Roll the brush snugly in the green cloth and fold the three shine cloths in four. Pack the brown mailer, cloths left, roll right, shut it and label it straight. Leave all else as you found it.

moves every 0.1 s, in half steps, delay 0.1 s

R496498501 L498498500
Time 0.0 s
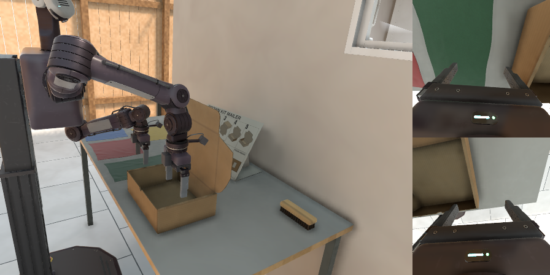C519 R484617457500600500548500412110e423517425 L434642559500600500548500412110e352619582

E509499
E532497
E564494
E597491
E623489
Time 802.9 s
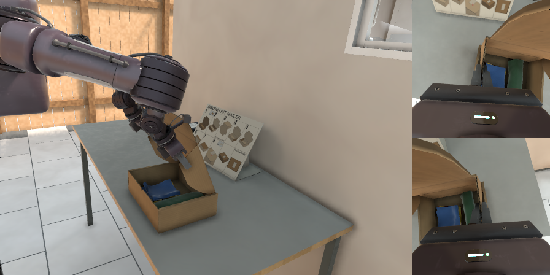C519 R491607473551580530545504411002e480521384 L453607533549580534561495421002e369522561

R486514491506500490500 L486514491506500490500
R485514490507500488500 L486516491506500490500
R484516492507502488500 L486516491506500490500
R485516493506502490500 L486516491506498490500
R485516493508500491500 L488516490506498490500
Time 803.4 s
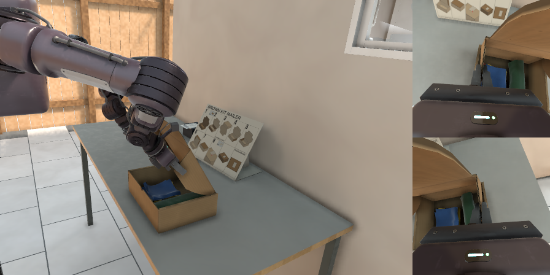C519 R488611471560572535545505411002e480522383 L450611530558572539561494421002e367522562

R488516493508500491500 L486516491506500490500
R487516494506500490500 L489516491506500490500
R488518493506500490500 L488518493506498490500
R487518494505500492500 L489518491506498490500
R487518494505500492500e502500549 L490518494506500490500e547496478
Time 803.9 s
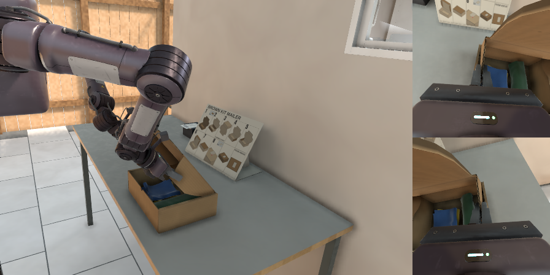C519 R485616469567562540546507412002e482517394 L447616529565562544561493421002e378517558

R488518497507500493500e496526528 L494518491506500490500e525524483
R488518497507500493500e489556502 L492518490505500492500e501554491
R485518498507500493500e484580485 L491518487505502492500e478580491
R488516493506500490500e476590478 L490516494505500492500e464596489
R491516492505500489500e476576490 L488516497507500493500e476580482
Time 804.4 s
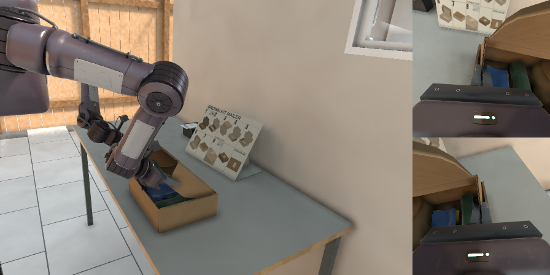C519 R484620469572554543546508412002e480526399 L446620527570554547560492420002e382526555

R493514493505500489500e477554507 L489516498508500491500e498556477
R493514496506500490500e478546512 L493514496506498490500e505546473
R493514496506500490500e479542511 L493514496506498490500e503546473
R493514496505502492500e479540511 L493514496505498492500e499542476
R490514496507502493500e479538503 L493514493505498492500e492540479
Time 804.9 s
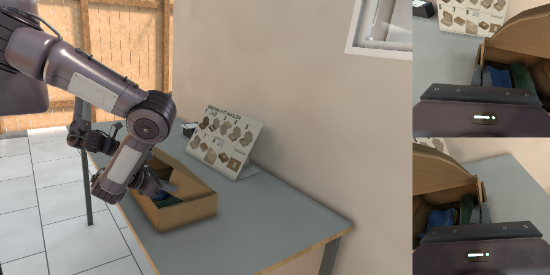C519 R482625467577544546547508412002e473544401 L444625527575544550559492419002e381544547

R488514500506500494500e471548475 L496514488503500492500e456554484
R492512497504500493500e464554449 L494512494504500493500e421562490
R493510496504500493500e466546453 L491510499506500494500e435548490
R495510497504500493500e472534470 L494510498506500494500e466530486
R497510498504500493500e472530480 L498510499504498493500e478528482
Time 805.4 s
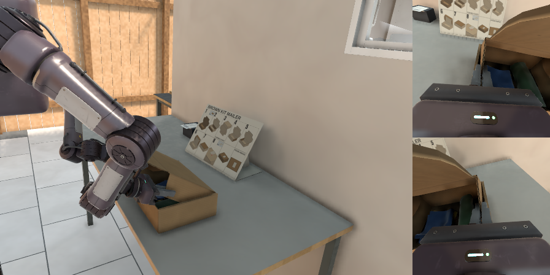C519 R481629467580536548548509413002e464556392 L443629526578536552558491419002e368557543

R498510496504500493500e475526484 L498508499504498493500e478526482
Re485516490 L498504499e486516489
L498500499
hold
hold
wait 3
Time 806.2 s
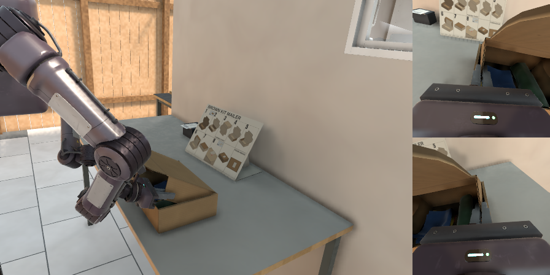C519 R481630466581533548548509413002e461560390 L443630526579533552558491419002e364561541

hold
R498498499500502500514
hold
hold
hold
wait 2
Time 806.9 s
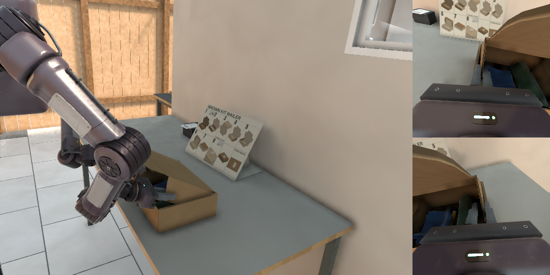C519 R481630466581533548548509413016e461560390 L443630526578533552558491419002e364561541

hold
hold
R476494490e472520461
R456486479500498500500e448534429
R453482470501498498500e446530428
R458480473e453520444
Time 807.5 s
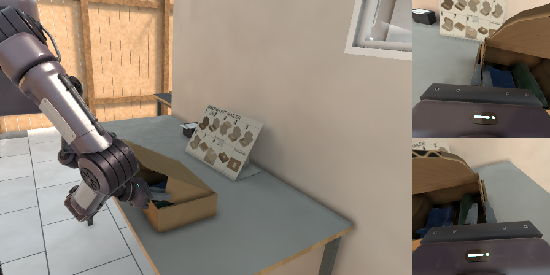C519 R474628463581533548548509413016e452565379 L443630526579533552558491419002e364561541

R471484482502496497500e470510462 L500500500
R486486489502494494503e485500474
R495490490499488490500e493494474
R500490488501484487505e495488466
R503490483502482485500e497486463
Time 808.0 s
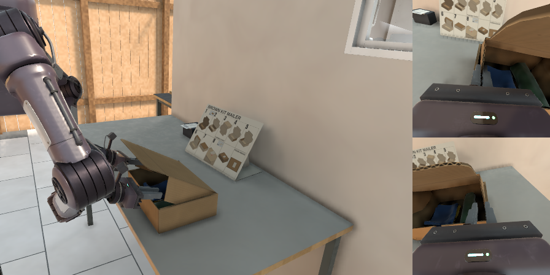C519 R470625459579527556556506418021e447565369 L443630526578533552558491419002e365561541

R505490477501482484500e498482461
R507490474501482484500e500478460 L498498499
R510490473501480484503e498476461
R509490475501480484500e499476464
R508490477499480483500e499478468
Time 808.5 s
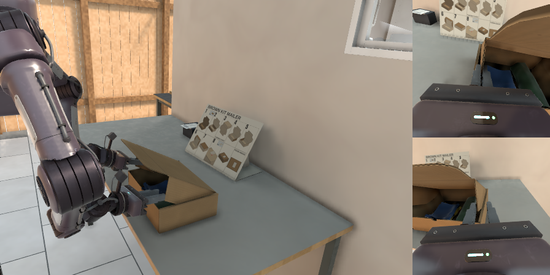C519 R473622452570516569570497429024e447559359 L443630526578533552558491419002e365561541

R506488480500478481500e498480473
R504488486502478482500e498484477
R501488491502478482500
R500488493500478481503
R502486497501476479500
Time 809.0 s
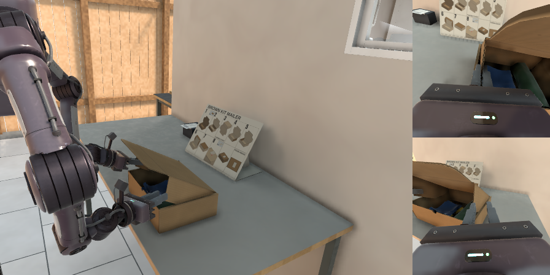C519 R474619449556504583582484445024e447555353 L443630526578533552558491419002e365561541

R501484498501476479504
R501484498500476481500
R501484498500476481500
R501484498501476479500
R503484499501476479500
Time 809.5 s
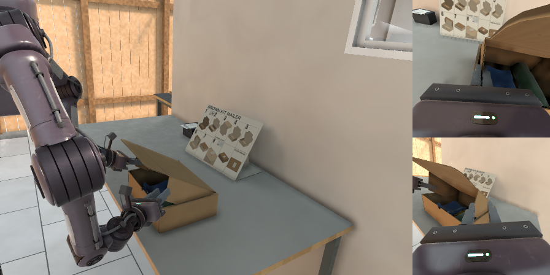C519 R475615448535495593588468465028e451551353 L443630526578533553558491419002e365561541

R502486501501476479500
R500484500501476479503
R498484499501476479500
R500484500501476479504
R499486502500476481500
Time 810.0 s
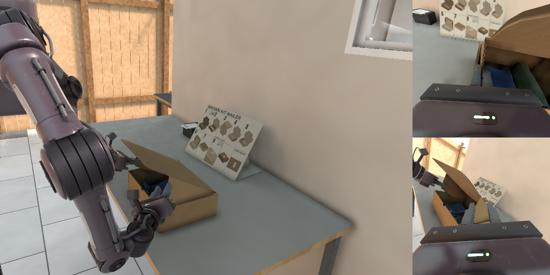C519 R476611448512489599586451485030e454548354 L443630526578533553558491419002e365561541

R497486501500478481503
R497486501500478481500
R494486501500478481500
R493488500500478481500
R493488500500478481500
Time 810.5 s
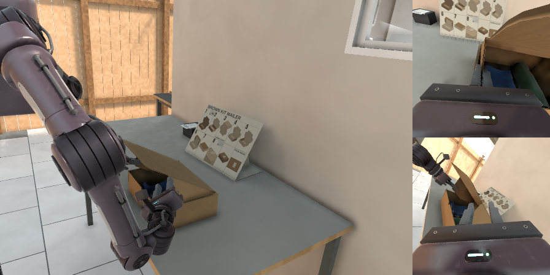C519 R475608448488489599577436502033e458545356 L443630526578533553558491419002e365561541

R490486501500478481500
R489486502502478482500
R488486504502478482500
R489488507501480484500
R489488507501482484500
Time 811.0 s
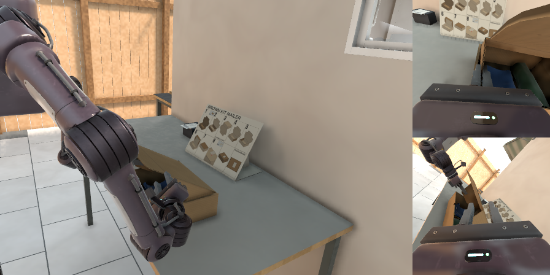C519 R473605449467492594563424516033e463541358 L443630526578533553558491419002e365561541

R486488508501482484500
R484490511500482486500
R485492512500482486500
R485494512500482486500
R484496514501484487497e521488530
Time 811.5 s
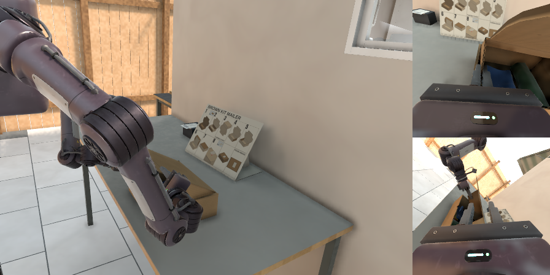C519 R470603452451498587548416525033e468536362 L443630526578533553558491419002e364561541

R481498519501490491500
R480500525499496494494
R474498533499498497500
R473498535
R482498524
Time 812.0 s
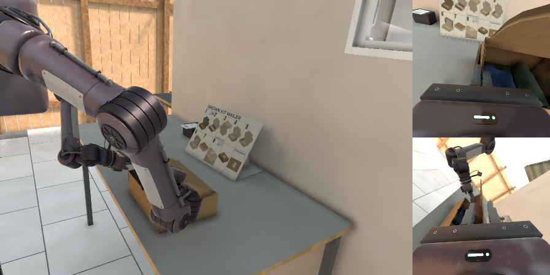C519 R465603459446500584543414527027e472534369 L443630526578533553558491419002e365561541

hold
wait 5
R497498501
R498498503
hold
hold
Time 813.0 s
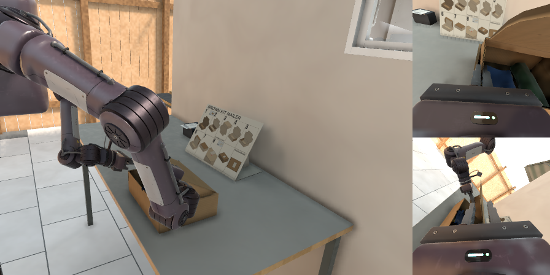C519 R464603461446500584543414527027e472534369 L443630526578533553558491419002e365561541

hold
R496500500500500500494
R496502500501500498500
hold
R496498500500500500494
R496498500
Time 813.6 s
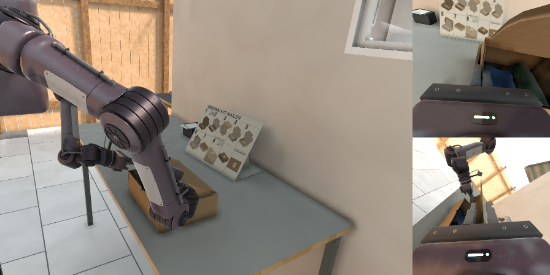C519 R464603461446500584543414527016e472534369 L443630526578533553558491419002e364561541

R497500501500500500494
hold
R497498501500500500497
hold
R497498498498500499497
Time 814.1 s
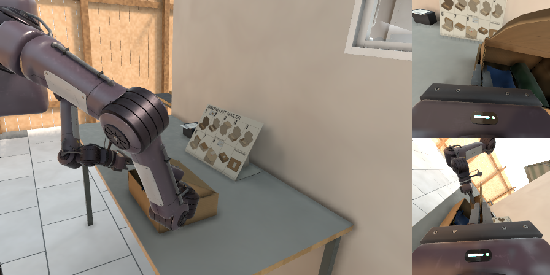C519 R464603461446500584543414527005e472534369 L443630526578533553558491419002e365561541

hold
hold
L497498501498498499514
R497500501500500500500 Le491504499
R497500501500500500504
hold
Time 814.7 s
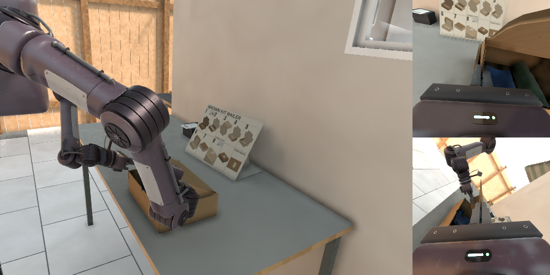C519 R464603461446500584542413527002e472534369 L443630526578533553558491419012e363561540

R497498501
hold
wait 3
L486494489e475512494
L472488477e446524487
L462486474e432524483
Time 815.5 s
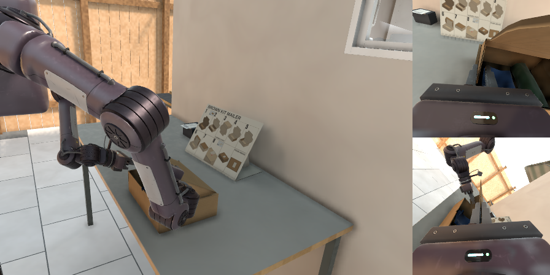C519 R464603461446500584542413527002e472534369 L442630524578533553559491419017e358564539

R497500501 L461484475502502501500e434520484
L462484478e440516486
L462484481502502501504e444510488
L461482487504506505500e447494502
L455482493505512510507e445480515
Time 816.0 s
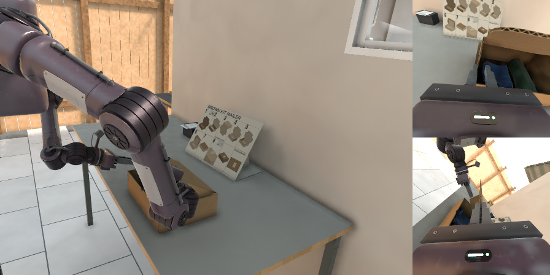C519 R464603460446500584542413527002e472534369 L432625518578534552557493418016e341567536

L450480501506514513500e437468524
R497500501500502500500 L444480510506516513510e431460527
R496502500504502493500 L448478515506516513500e434452529
R496506500507502485500 L455478514508516514504e446448530
R494508498509502482500e497506498 L471478512506516516500
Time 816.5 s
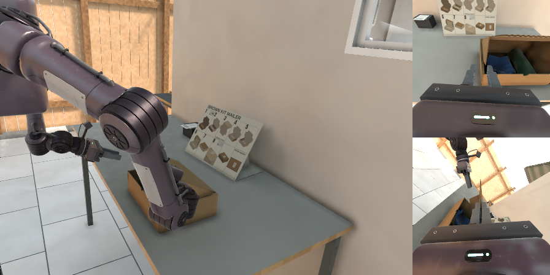C519 R463604460446500584539411525002e472535370 L418620520580542543545504411030e324555544

R495510497513502480500 L484480511506516516505
R495510497514502478500 L492478509506518516500
R497510498515500476500 L493478507508518517505
R497512498516500475500 L493478507508518517500
R497514498517500473500 L493478507507518519505
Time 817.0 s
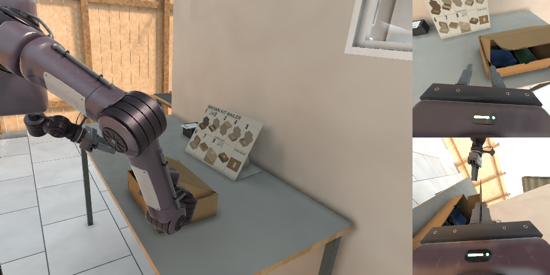C519 R463607460446500584521403513002e471538371 L415614523579552533528517406040e319541552

R497514498518502471500 L495478508507518519500
R496514500519502470504 L496478507506520516506
R498516499520500468500 L497480505508520517500
R498516499520500468500 L497480505507520519505
R498518499521502466500 L498482503507520519500
